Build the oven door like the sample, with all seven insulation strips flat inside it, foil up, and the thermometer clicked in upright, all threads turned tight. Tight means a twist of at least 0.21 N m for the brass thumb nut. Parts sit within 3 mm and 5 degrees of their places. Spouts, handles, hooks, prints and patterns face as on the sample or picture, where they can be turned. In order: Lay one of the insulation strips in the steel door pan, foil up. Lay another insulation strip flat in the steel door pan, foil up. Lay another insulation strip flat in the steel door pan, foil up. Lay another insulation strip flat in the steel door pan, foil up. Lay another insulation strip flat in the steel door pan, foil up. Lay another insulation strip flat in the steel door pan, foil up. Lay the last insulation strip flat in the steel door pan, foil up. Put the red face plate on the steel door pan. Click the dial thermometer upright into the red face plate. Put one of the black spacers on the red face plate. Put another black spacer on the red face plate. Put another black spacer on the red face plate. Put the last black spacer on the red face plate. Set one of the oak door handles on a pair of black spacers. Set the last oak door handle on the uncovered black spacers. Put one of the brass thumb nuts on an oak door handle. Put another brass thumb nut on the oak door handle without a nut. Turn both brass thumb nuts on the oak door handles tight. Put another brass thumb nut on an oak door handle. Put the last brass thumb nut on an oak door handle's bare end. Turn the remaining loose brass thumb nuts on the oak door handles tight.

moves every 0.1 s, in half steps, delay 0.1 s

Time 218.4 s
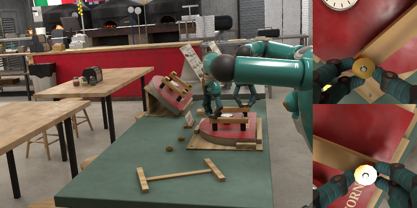C513 R591603670499600501599501515024t500480646i512521647m488520648e633547732 L550604633499600500549500413014t500517644i512480647m488493645e551544557

Rt500523489i500482493m500481492
R502500500500502500500t500531483i500475490m500475489
R504498501500514500500t500527486i500477491m500482493
R504498501500530500500t500525487i500478492m500484494
R504498501500544500500t500528485i500476490m500482492 Li500534482m500508496
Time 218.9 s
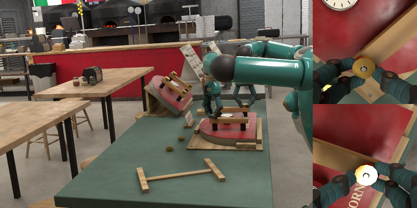C513 R591603670499600501600501504018t500482645i512520646m488514645e633548732 L550604633500600500549500413014t500517644i512480647m488493645e551544557

R503498503500552500500t500530484i500475490m500481492
R503498503500548500500i500476490m500482492
R503498505500538500500m500487494
R505498507500522500500i500475489m500491496
hold
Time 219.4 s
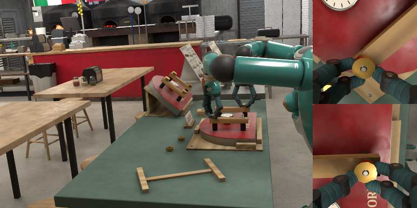C513 R591603669499600500596501471013t500483645i512520646m488508643e632548731 L550604633500600500548500413014t500517644i512480647m488493645e551544557

Ri500474489m500493497
hold
Rt500522489i500480492m500494498 Lt500479491i500527488m500505498
Rt500508497i500493498m500498499 L511498507t500493497i500510497m500502499
R506496508t500499500i500501500m500501500 L511496507t500501500i500499500m500499500
Rt500498500i500502500m500502500 Lt500502500i500498500m500498500
Rt500498500i500503500m500503500 L511494507t500503500i500497500m500497500
R505496507t500497500i500504500m500504500 L511488507t500503500i500497500m500495500
R505492505t500490500i500509500m500517502 L511478507500500498500t500511500i500491499m500479500
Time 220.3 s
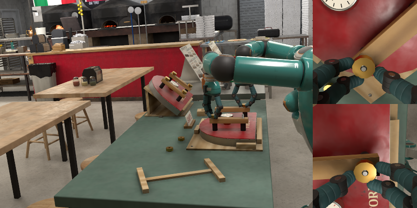C513 R591603669499600500595501469020t500479645i512522646m488510644e633547732 L550604632500600499547500412019t500520645i512477647m488492645e551544557

R503484505t500489499i500506500m500521502 L509456506500496498500t500508500i500493499m500476500
R502476502t500492500i500503500m500521502 L502438500500486500500i500497500m500480500
R500466500t500498500m500508501 L493430496500468500500t500502500m500493500
R498458500m500500501 L487430493500450500500i500501500m500501500
R492450500 L478428489500432500500m500503501
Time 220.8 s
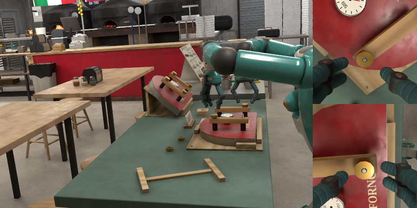C513 R592596670499600500595501469044t500469645i512529647m488532646e633544731 L551590633500600500561500421043t500529645i512471647m488468646e553535557

R482448498 L467428482500418500500m500503501
R463462494e469488485 L445446473500408500500e507462487
R446480492 L422470464500402500500m500501500e505474479
R438498492500498500500 L413502460500400500500
R440510494 L415528460500400500500
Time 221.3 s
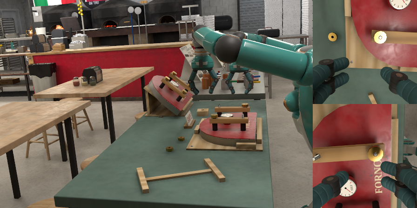C513 R584587669499600500595501469042t500470645i512529647m488529647e627542728 L539576627500600500598500482042t500530645i512471647m488471647e555528554

R446514496 L418546463500400500500
R454514494 L422552464500400500500
R466514494 L430554466500406500500
R474512496 L435554469500414502500
R482508498 L444550475500426502500
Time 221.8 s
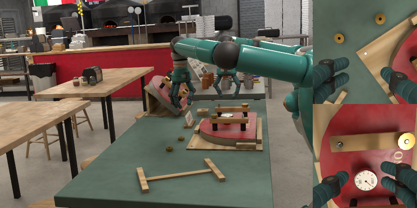C513 R571590667500600500595500470042t500470645i512529647m488529647e617546724 L517587617501600500573499568042t500530645i512471647m488471647e552534551

R488504499 L452544479500438502500
L455542480500454500500
L461538481500470500500
L471530485500484500500
L479518491
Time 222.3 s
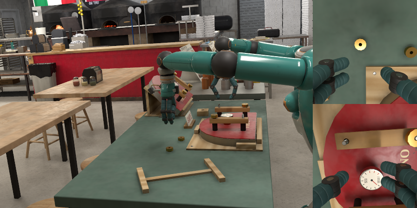C513 R568591667500600500595500470042t500470645i512529647m488529647e616547723 L504599611501600500530500596042t500530645i512471647m488471647e551541552

L491510496500500502500
hold
hold
hold
L500508500t500502500i500498500m500498500
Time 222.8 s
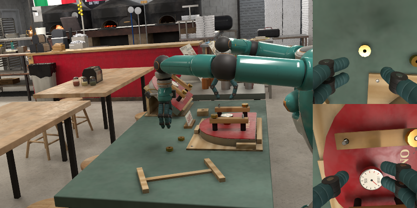C513 R568591667499600500595501470042t500470645i512529647m488529647e616547723 L501602609500600500527500596042t500530645i512471647m488471647e551543553

L500520500
L500538500
L500554500
L500572500
L500578500
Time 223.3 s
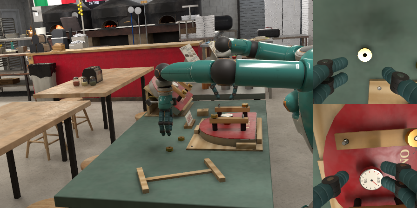C513 R568591667499600500595500470042t500470645i512529647m488529647e616547723 L501614609500600500527500596045t500532645i512469647m488469647e550549553

L500570500e499530504
L500556500
L500538500
L500526500
L500512500
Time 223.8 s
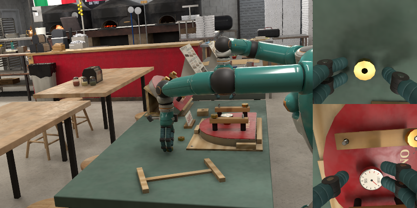C513 R568591667499600500595500470042t500470645i512529647m488529647e616547723 L501627609500600500527500596045t500532645i512469647m488469647e550555553

hold
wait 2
Rt500499500i500502500m500501500 Lt500496500i500505500m500505500
hold
Lt500496500i500505500m500505500
Lt500496500i500505500m500505500
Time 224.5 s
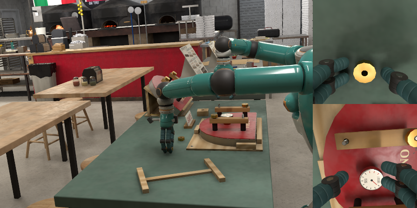C513 R568591667499600500595500470044t500469645i512530647m488530647e616547723 L501628609500600500527500596039t500529645i512472647m488473647e550556554

Lt500496500i500505500m500505500
Lt500496500i500505500m500505500
Lt500496500i500505500m500505500
Lt500496500i500505500m500505500
Lt500496500i500505500m500505500
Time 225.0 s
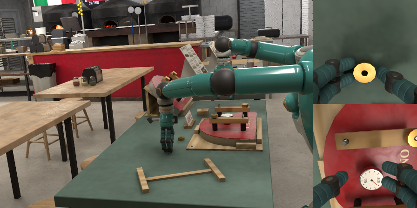C513 R568591667499600500595500470044t500469645i512531647m488530647e616547723 L501628609500600500527500596027t500523645i512479646m488479647e550556554

Lt500501500i500505500m500501500
Lt500500501i500501500
Lt500492498i500505498m500507498
Lt500483494i500510496m500512496
hold
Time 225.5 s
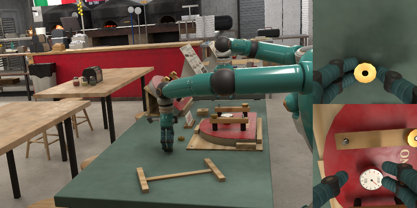C513 R568591667499600500595500470044t500469645i512531647m488530647e616547723 L501628609500600500527500596022t500521646i512483646m488482647e550556554

R497500497 L500496500t500485494i500511496m500513495
R489502493 L500490500m500514495
R476504488500494500500 L500478500t500485494i500512496
R463508481500486500500 L502464498t500484494
R456508478500474500500 L511448498m500514495
